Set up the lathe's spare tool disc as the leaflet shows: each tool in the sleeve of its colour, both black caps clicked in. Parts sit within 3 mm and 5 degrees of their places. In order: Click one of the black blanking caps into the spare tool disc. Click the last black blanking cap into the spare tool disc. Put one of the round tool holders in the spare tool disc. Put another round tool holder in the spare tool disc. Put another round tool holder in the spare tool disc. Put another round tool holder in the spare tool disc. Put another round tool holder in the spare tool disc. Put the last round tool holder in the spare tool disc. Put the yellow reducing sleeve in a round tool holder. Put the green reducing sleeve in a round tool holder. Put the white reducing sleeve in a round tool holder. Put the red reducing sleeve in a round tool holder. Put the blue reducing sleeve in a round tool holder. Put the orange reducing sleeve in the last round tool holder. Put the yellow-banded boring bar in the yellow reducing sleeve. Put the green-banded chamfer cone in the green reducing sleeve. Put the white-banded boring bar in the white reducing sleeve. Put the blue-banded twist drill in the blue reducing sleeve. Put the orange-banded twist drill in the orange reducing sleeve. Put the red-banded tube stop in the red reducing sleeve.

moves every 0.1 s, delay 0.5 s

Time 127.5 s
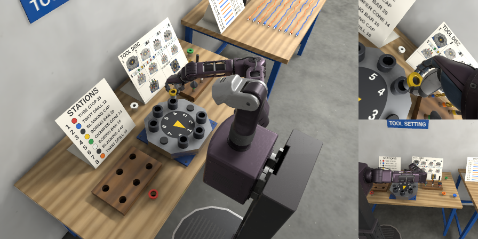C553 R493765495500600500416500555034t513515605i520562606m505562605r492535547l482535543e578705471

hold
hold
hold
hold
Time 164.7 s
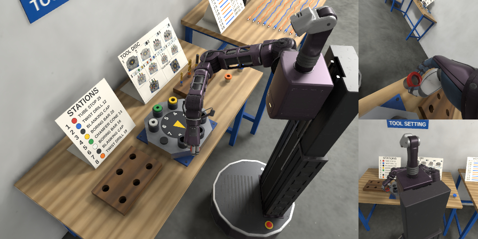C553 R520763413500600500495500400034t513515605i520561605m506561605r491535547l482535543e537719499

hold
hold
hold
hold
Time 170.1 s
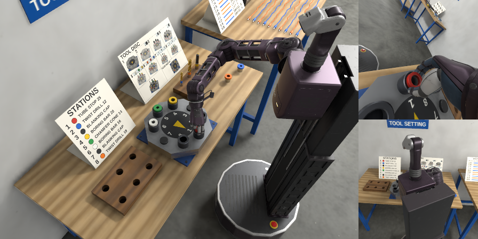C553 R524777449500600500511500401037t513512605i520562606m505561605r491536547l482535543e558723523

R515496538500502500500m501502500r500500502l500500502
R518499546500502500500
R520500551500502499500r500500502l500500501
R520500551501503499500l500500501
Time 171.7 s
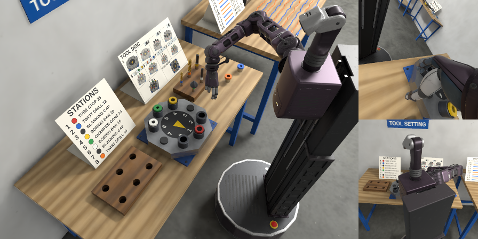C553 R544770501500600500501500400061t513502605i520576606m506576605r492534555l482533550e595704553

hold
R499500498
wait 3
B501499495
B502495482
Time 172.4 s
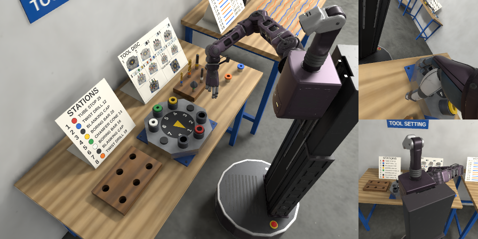C553 R545770502500600500501500400061t513502605i520576606m506576605r492533555l482533550e597704553

B503489464
B505485449
B506483440
B506482439
B505484447
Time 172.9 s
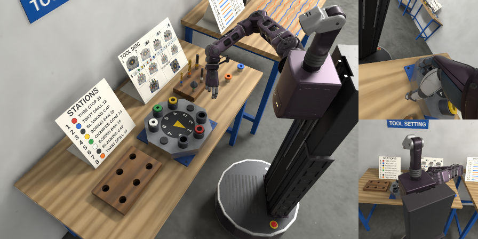C553 R545770502500600500500500400061t513502605i520576606m506576605r492533555l482533550e597704554

B504488460
B502495479
hold
hold
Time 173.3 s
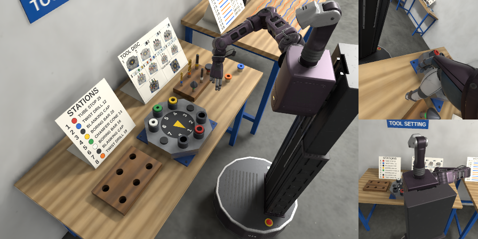C553 R553770519500600500487500401061t513502605i520576606m506576605r492533555l482533550e611704562

hold
hold
R504500506
R509500512
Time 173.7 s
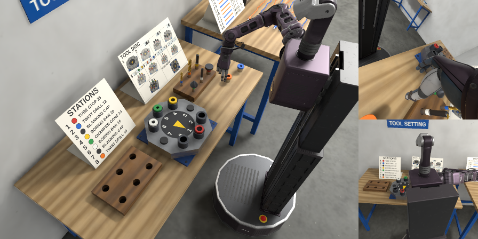C553 R562770532500600500475500403061t513502605i520576606m506576605r492533555l482533550e625704568

R515499522500501500500
R521499530500502500500
R525500537
R527500541500502500500
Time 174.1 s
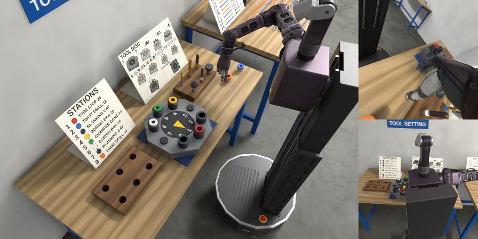C553 R562770531500600500475500403061t513502605i520576606m506576605r492533555l482533550e625704568

R528500542
R529501543501502500500
R528504542
R528509542501502499500
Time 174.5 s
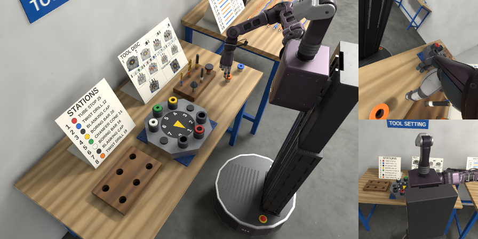C553 R567770540500600500474500403061t513502605i520576606m506576605r492533555l482533550e631700568

R526517538500502499500
R523524533500502500500
R516529524501502500500
R510531515501502499500
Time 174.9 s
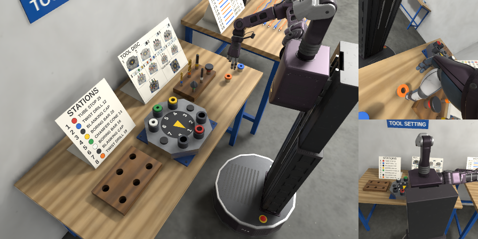C553 R579770557499600500472500404061t513502605i520576606m506576605r492533555l482533550e639695568

R505528507
R502521502
R500512500
R499505499
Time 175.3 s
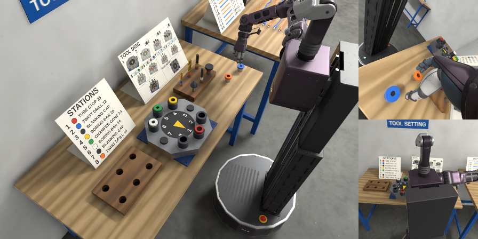C553 R590777574499600499469499405061t513502605i520576606m506576605r492533555l482533550e639695567

hold
R500500499
hold
hold
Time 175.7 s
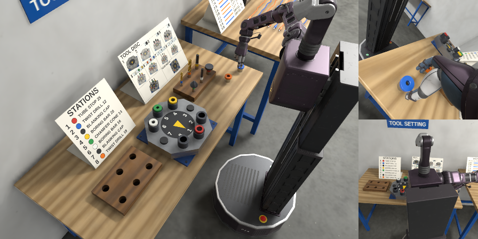C553 R593788578500600500467500405061t513502605i520576606m506576605r492533555l482533550e635702567

R501506499
R502512499
R502514499500501500500
R501512499
R500508499
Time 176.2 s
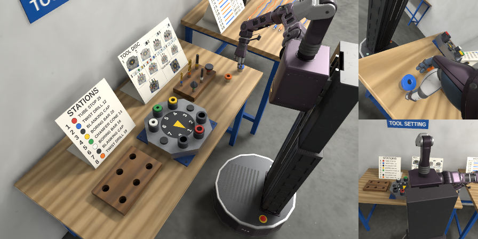C553 R593790578500600500467500405061t513502605i520576606m506576605r492533555l482533550e635703567

hold
hold
hold
hold
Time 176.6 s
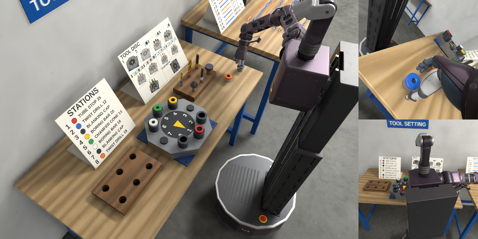C553 R594794578500600500467500406061t513502605i520576606m506576605r492533555l482533550e633706567

Rt500504500i500496500m500494500
Rt500510500i500490500m500488500
Rt500510500i500490500m500488500
Rt500510500i500489500m500488500
Rt500510500i500487500m500488500
Rt500510500i500494500m500499500
Rt500503499i500498499m500498499
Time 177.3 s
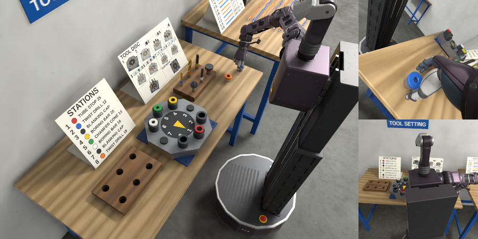C553 R594796578500600500467500406060t513503605i520575606m506575605r492533555l482533550e633707567

Rt501515497i499494498m499493497r500501498l500500498
Rt502524493i498488496m499487495r500500497l501500498
Rt502526493i498487497m499486495
R499497499t502528492i498484496m500484495r500500498l501500498
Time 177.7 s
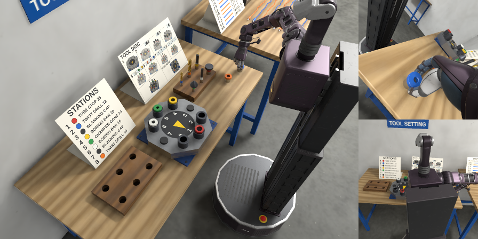C553 R594796578500600500467500406037t513513605i520562606m506562606r492533555l482533550e633707567

R499490499r500500498
R500481499r500500498l500500498
R500470499i498486497r500500498l500500498
R500459499
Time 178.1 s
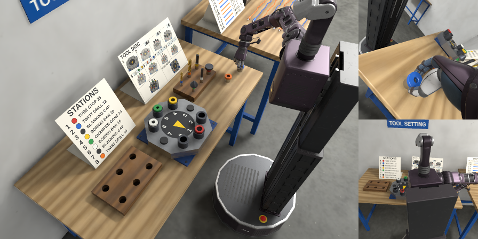C553 R594796578500600500467500406035t513514605i520561605m505562605r492534553l482533549e633707567

R498450496500498500500r500500498l500501498
R496448492500497500500
R490452482500496500500
R484459472499496500500r500501499l500501498
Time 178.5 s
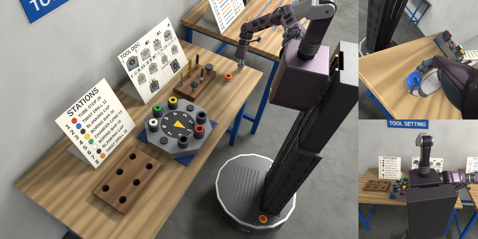C553 R594791578500600500467500406034t513514605i520560605m506561605r492534551l482533547e634705567

R478470461499495500500
R473479455499495500500
R470488451500494500500
R470493450500494500500r500501499
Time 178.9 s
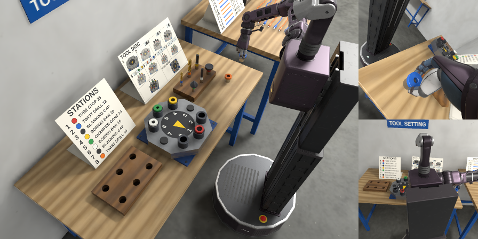C553 R592771576500600501469501405034t513514605i520561606m506561605r492533549l482534544e641694567

R470497449499495501500
R470499449499495501500
R470499449499495500500e468521503
R470499449500494500500e464520502
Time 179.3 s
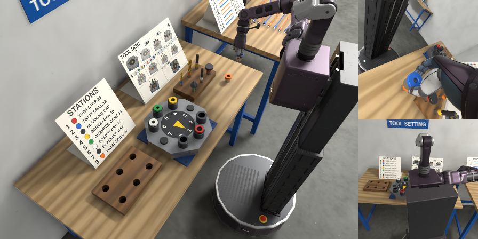C553 R583760561500600501476501403034t513514605i520561606m506561605r492534548l482535543e643689567

R470498449500494500500e461520500
R470499449500495500500e457523496
R471499449499495501500e456521493
R470499448499495501500
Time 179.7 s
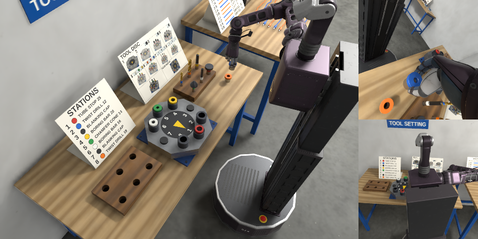C553 R571760540500600501484500401034t513514605i520561606m506561605r492535547l482535543e636696568

R471499448500495500500
R470498449500495500500
R471499449500494501500
R471499449500494501500
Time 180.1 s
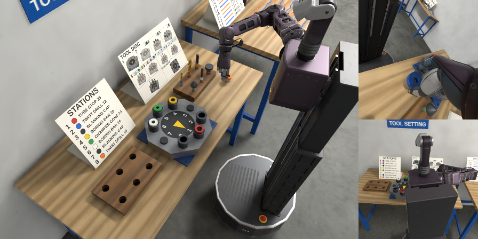C553 R558760520501600501492501400034t513514605i520561606m506561605r492535547l482535543e619705568

R471499449500495501500e451507470
R472500451500495501500
R475505456500495501500
R480510463499496500500
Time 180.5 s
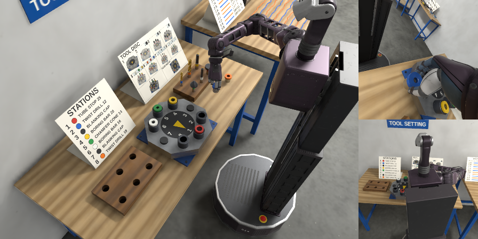C553 R545760499501600500499500400034t513514605i520561606m506561605r492535547l482535543e598713562

R487515476499497500500
R494517488
R499512496
R501505499500500501500
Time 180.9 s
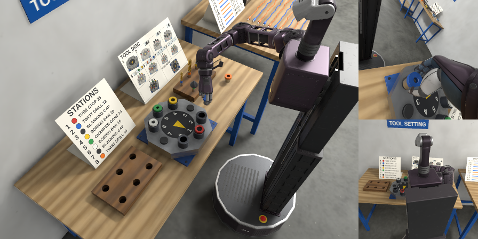C553 R533760479500600501507501400034t513514605i520561606m506561605r492535547l482535543e578717550

hold
hold
hold
hold
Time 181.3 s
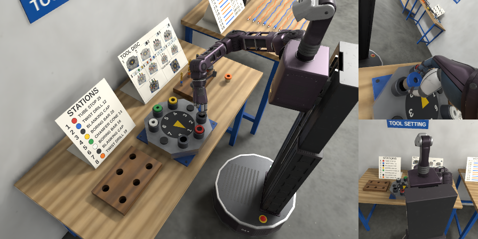C553 R528767470501600500511500401034t513514605i520561606m506561605r492535547l482535543e570722540

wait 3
R501500499
R502502499
R502504500t501528492i499486496r499501499
R502505500
R501505499
R500504499
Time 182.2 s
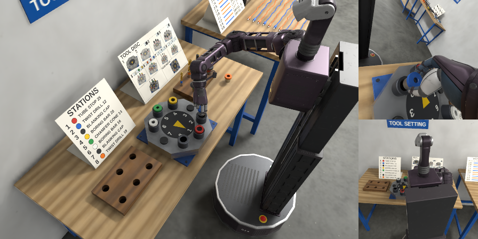C553 R528767471500600500511500401034t513514605i520561606m506561605r492535547l482535543e570722540

R500504499
R501505499
R501505498
R501505499
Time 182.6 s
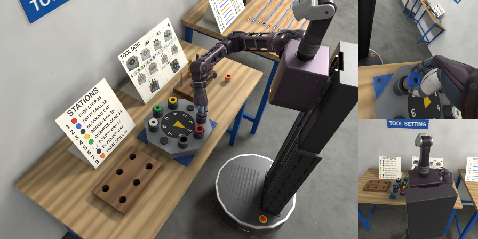C553 R529769471500600500511500401034t513514605i521560605m506561605r491536547l482535543e571723540

R501505499
R501505499
R501505499
R500505499
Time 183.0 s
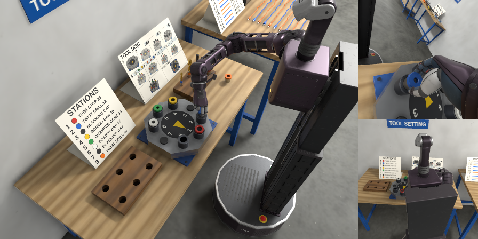C553 R529772471500600500511500401034t512514605i521560605m506561606r491536547l482535543e571724539

R500505499
R501505499
R501505499t504528492
R501505499
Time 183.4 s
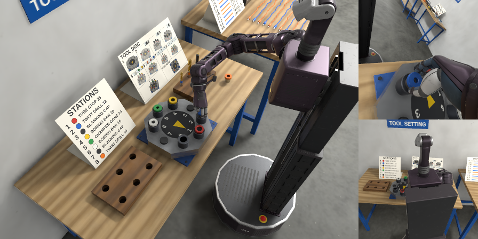C553 R529774471500600500511500401034t512514605i521560605m506561606r491536547l482535543e571726539

R501505499
R501507499
R500499499500500500500
R500499500501500500500
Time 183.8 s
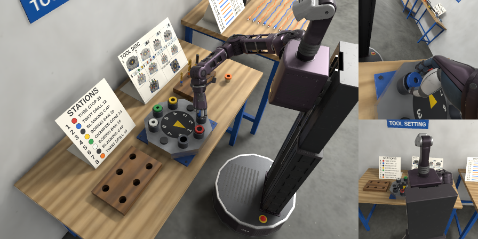C553 R529777471500600500511500401034t512514605i521560605m506561606r491536547l482535543e572727538

hold
hold
hold
hold
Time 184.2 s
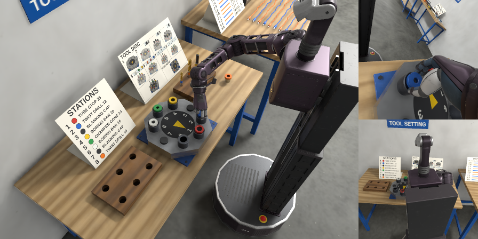C553 R529777471499600499511499401034t513513605i521559605m506560604r491536547l482535543e572727538

R501499499t502524495i498490498m499489497
R501497499t501509499i499496499m500496499
R501492499t500499500i500501500m500501500
R501487500t500497500i501503500m500503500
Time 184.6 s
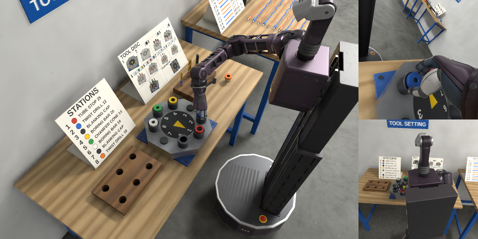C553 R529777471499600500511500401034t513513605i521560605m506560605r491536547l482535543e572727538

R503480504t500495500i500504500m500504500
R506476511501501500500t500488500i500515500m500515500r500500501l500498502
R512480523500502499500t500491500m500513500r500498505l500499504
R519487535500502499500i499509500r500499504
R524494545500502500500t499500500r500499506l500501504
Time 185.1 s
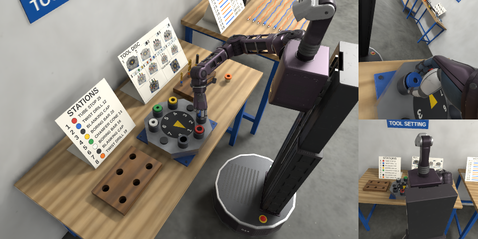C553 R529776471500600500511500401036t513512605i520561605m506561606r491536547l482535543e572727538

R526498548500502500500l501499503
R526500550500502499500r500499504
R527500550500502499500r500500502l501499502e543484527
R526500549500502500500r500500501
